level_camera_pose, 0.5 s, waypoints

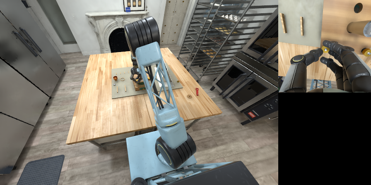R -27 704 757, 0 100 0, 96 0 29, 16, tips 0 -17 174, 30 2 176, 0 22 178, -30 -4 172. Base. Camera 1791, 0 77 64, 100 0 0
R493676439500600500596500529016t500500500i500500500m500500500r500500500 B500500500

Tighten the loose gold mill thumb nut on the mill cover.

R493676439500600500600500500000t500521490i500496499m500477490r500499500
